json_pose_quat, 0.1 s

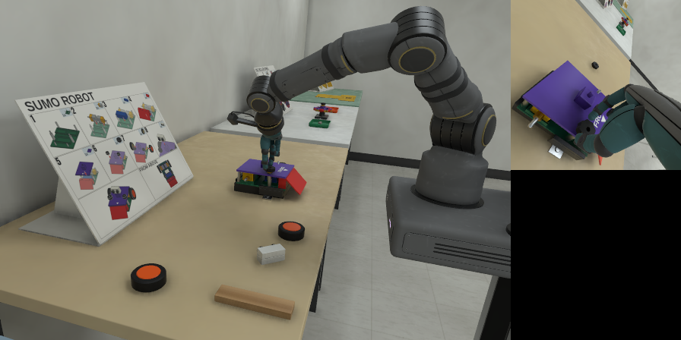R 476 -20 91, 1 1 -100, -12 -99 -1, 15, tips 17 20 104, 16 58 106, 5 38 53. Base. Camera 263 868 378, 26 -91 -32, -96 -29 5
{"arm": {"position": [0.476, -0.020, 0.091], "rotation": [0.003, -0.998, 0.058, -0.003], "gripper": 0.015, "thumb": [0.017, 0.020, 0.104], "index": [0.016, 0.058, 0.106], "middle": [0.005, 0.038, 0.053]}, "base": [0.000, 0.000, 0.000]}

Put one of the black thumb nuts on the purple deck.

{"arm": {"position": [0.475, -0.018, 0.092], "rotation": [0.000, -0.963, -0.271, 0.002], "gripper": 0.022, "thumb": [0.015, 0.015, 0.104], "index": [0.014, 0.062, 0.106], "middle": [0.005, 0.038, 0.058]}}
